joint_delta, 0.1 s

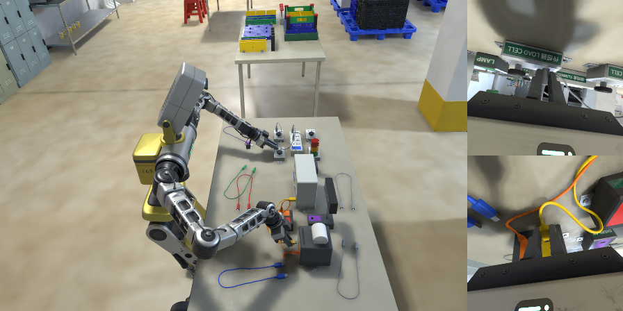R joints 72 54 -88 103 54 -64 57, 519 -247 46, 45 0 -89, 0 100 0, 16. L joints 7 84 -38 110 -165 25 -109, 477 419 49, 81 0 -59, 1 100 0, 13. Torso joints 391. Base. Camera 442 -1187 1208, -10 79 -60, 99 8 -7

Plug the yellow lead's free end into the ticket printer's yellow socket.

R501492501484505501491484 L509489486489529504468487 B500500500
